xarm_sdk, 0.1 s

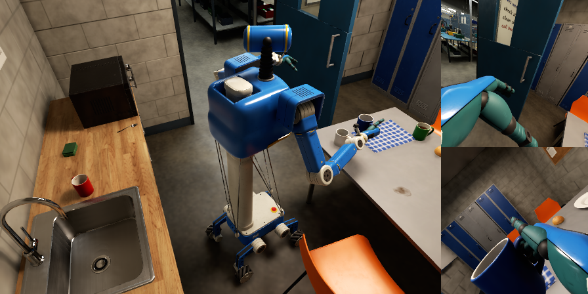R 611 -260 984, 70 71 -8, 71 -70 1, 0, tips 65 95 80, 23 46 56, 5 45 53. L 566 320 1134, 60 -54 -59, -67 -74 0, 96, tips 15 12 123, 21 -106 124, 4 -106 125. Base. Camera -766 -992 2034, 36 66 -65, 85 -53 -7
right.set_servo_cartesian([610.6, -259.6, 984.5, 171.4, -85.5, 54.1])
right.set_gripper_position(0)
right.move_thumb(65.3, 95.4, 79.9)
right.move_index(22.7, 46.0, 56.1)
right.move_middle(5.0, 44.7, 53.2)
left.set_servo_cartesian([566.2, 320.3, 1134.1, 179.8, -53.9, -42.0])
left.set_gripper_position(850)
left.move_thumb(15.2, 12.0, 123.1)
left.move_index(21.2, -105.7, 124.2)
left.move_middle(4.1, -106.3, 125.3)
base.move(0.0, 0.0, 0.0)

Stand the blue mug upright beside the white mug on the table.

right.set_servo_cartesian([596.5, -298.8, 945.7, 174.3, -84.0, 49.1])
right.move_thumb(64.4, 95.8, 79.6)
right.move_index(22.8, 48.3, 56.0)
right.move_middle(4.9, 47.3, 52.5)
left.set_servo_cartesian([566.0, 320.6, 1134.2, 179.8, -53.9, -41.9])
left.move_thumb(15.1, 11.9, 123.1)
left.move_index(21.2, -105.6, 124.3)
left.move_middle(4.0, -106.1, 125.3)
